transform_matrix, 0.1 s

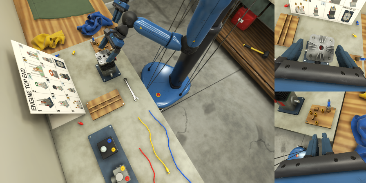R 458 -133 119, 47 52 -72, 74 -67 1, 15. L 511 183 179, 63 29 -72, 41 -91 -1, 94. Base. Camera 398 713 853, -6 -39 -92, -100 8 3
right matrix: 0.475 0.745 0.469 0.458 0.538 -0.668 0.515 -0.133 0.697 0.008 -0.717 0.119; gripper: 0.015
left matrix: 0.661 0.408 0.630 0.511 0.291 -0.913 0.287 0.183 0.692 -0.006 -0.722 0.179; gripper: 0.094
base: 0.000 0.000 0.000

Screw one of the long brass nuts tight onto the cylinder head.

right matrix: 0.367 0.884 0.289 0.466 0.699 -0.468 0.540 -0.118 0.613 0.004 -0.790 0.111; gripper: 0.021
left matrix: 0.636 0.458 0.621 0.500 0.322 -0.889 0.326 0.224 0.701 -0.007 -0.713 0.188
